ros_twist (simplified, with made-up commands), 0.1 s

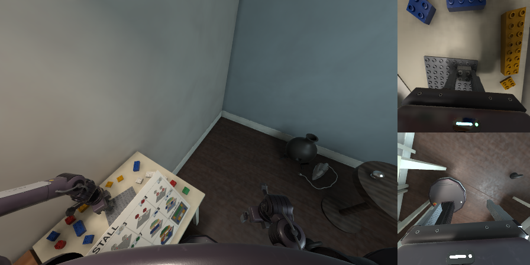R 241 -251 116, 0 0 -100, 0 -100 0, 110. L 331 459 24, 0 0 -100, 79 61 0, 30. Base. Camera 129 -2 805, 67 -1 -75, -2 -100 0

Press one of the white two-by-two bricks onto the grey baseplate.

right_twist: {linear: {x: 0.005, y: 0.003, z: -0.001}, angular: {x: 0.00, y: 0.00, z: 0.00}}
right_gripper: {position: 0.110}
left_twist: {linear: {x: 0.003, y: 0.002, z: 0.030}, angular: {x: 0.00, y: 0.00, z: 0.00}}
left_gripper: {position: 0.020}
cmd_vel: {linear: {x: 0.000, y: 0.000}, angular: {z: 0.00}}
